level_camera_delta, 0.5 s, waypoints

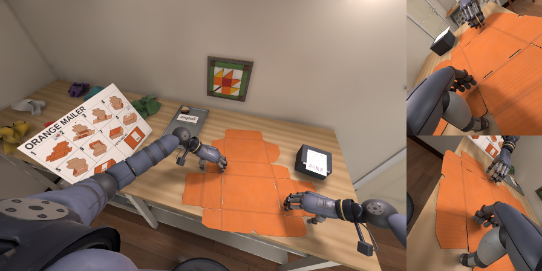R 352 644 202, -12 99 7, -86 -14 50, 71, tips 15 4 124, 21 90 125, 4 90 125, -12 90 122, -28 92 108. L 41 644 395, 13 99 -3, -98 14 17, 70, tips 15 -4 125, 21 -89 126, 4 -89 125, -13 -90 122, -28 -91 108. Base. Camera 664, 0 73 68, 100 0 0

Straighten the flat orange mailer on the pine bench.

R495502508500500501499t500500500i500499501m500501500r500500500l500499500 L507502493499500500499t501500500i500500500m500500500r500500500l500500500 B500500500
